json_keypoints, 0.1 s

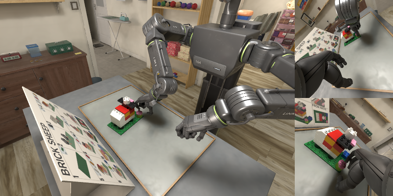R 532 -55 55, 6 0 -100, 24 -97 1, 27, tips 13 12 91, 13 67 93, 5 37 62, -8 34 55, -18 33 50. L 541 216 138, 0 0 -100, -54 84 0, 40, tips 12 -12 104, 20 -65 105, 5 -66 105, -8 -33 55, -18 -32 50. Base. Camera 864 376 535, -52 -62 -59, -77 63 1
{"right": {"points": [524.6, -55.5, 174.8, 526.6, -31.9, 54.8, 537.8, -77.9, 55.3], "thumb": [13.3, 11.8, 90.8], "index": [12.8, 66.8, 92.8], "middle": [5.3, 36.7, 62.0], "ring": [-8.2, 33.6, 55.5], "little": [-18.4, 32.6, 50.2]}, "left": {"points": [540.5, 216.0, 258.4, 524.6, 241.3, 138.3, 556.9, 190.3, 138.5], "thumb": [12.0, -12.5, 104.4], "index": [20.2, -65.2, 105.3], "middle": [5.3, -65.6, 104.9], "ring": [-8.3, -33.5, 54.9], "little": [-18.1, -32.4, 49.5]}, "base": [0.0, 0.0, 0.000]}

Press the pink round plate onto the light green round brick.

{"right": {"points": [524.9, -55.1, 178.9, 526.6, -31.4, 58.8, 537.9, -77.7, 59.3], "thumb": [13.2, 11.7, 90.8], "index": [12.7, 66.9, 91.8], "middle": [5.3, 36.7, 61.6], "ring": [-8.2, 33.6, 54.7], "little": [-18.0, 33.4, 49.6]}, "left": {"points": [540.7, 215.9, 258.2, 524.7, 241.4, 138.2, 557.2, 190.3, 138.3], "thumb": [12.2, -12.1, 104.4], "index": [20.3, -65.2, 105.3], "middle": [5.4, -65.6, 104.8], "ring": [-8.4, -33.5, 54.7], "little": [-17.9, -32.4, 49.6]}, "base": [0.1, 0.0, 0.000]}
